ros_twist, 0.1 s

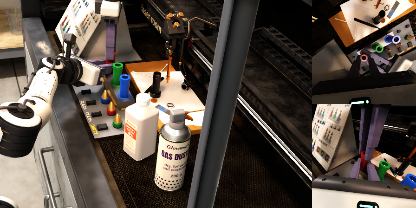R 450 359 56, 51 80 -32, 84 -54 0, 24. L 448 357 101, 0 -1 -100, 1 -100 1, 27. Base. Camera 559 -793 726, 2 82 -57, 100 3 8

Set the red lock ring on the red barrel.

right_twist: {linear: {x: 0.000, y: 0.000, z: 0.000}, angular: {x: 0.00, y: 0.00, z: 0.00}}
right_gripper: {position: 0.009}
left_twist: {linear: {x: -0.003, y: -0.004, z: 0.000}, angular: {x: 0.02, y: -0.01, z: -0.78}}
left_gripper: {position: 0.037}
cmd_vel: {linear: {x: 0.000, y: 0.000}, angular: {z: 0.00}}
